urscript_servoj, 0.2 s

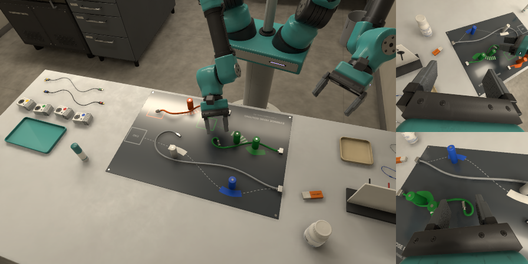R joints -24 53 94 12 -14 148, 745 72 65, 68 47 -57, 57 -82 1, 52. L joints 18 14 122 -87 -18 -136, 622 383 229, 73 -31 -60, -39 -92 -1, 94. Camera 1235 320 801, -49 -33 -80, -47 88 -8
servoj([-0.4146, 0.9326, 1.6372, 0.2051, -0.2367, 2.5772]) # right
rq_move(113) # right
servoj([0.3122, 0.2406, 2.1349, -1.5153, -0.3110, -2.3766]) # left
rq_move(0) # left

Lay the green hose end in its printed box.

servoj([-0.4106, 0.9654, 1.6126, 0.1878, -0.2221, 2.5912]) # right
rq_move(209) # right
